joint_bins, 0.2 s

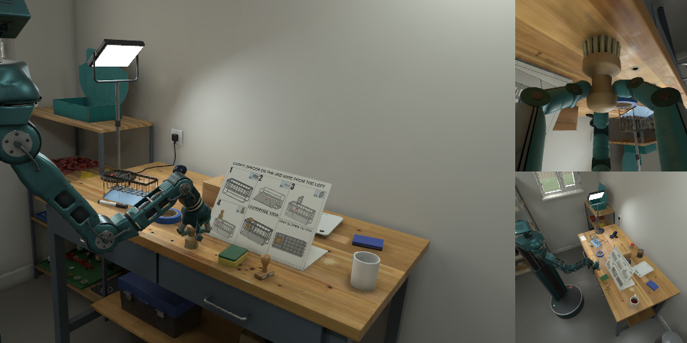R joints -34 28 95 3 -85 -118, 464 376 70, -17 62 -77, -94 14 32, 28, tips 0 -22 152, 20 12 152, -19 11 152. Torso joints 707. Base. Camera 616 -1030 704, 4 96 -28, 100 -2 7

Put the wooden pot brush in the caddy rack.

128 128 128 128 128 128 23 128 129 127 127 128 127 130 127 127 128 128 128 128
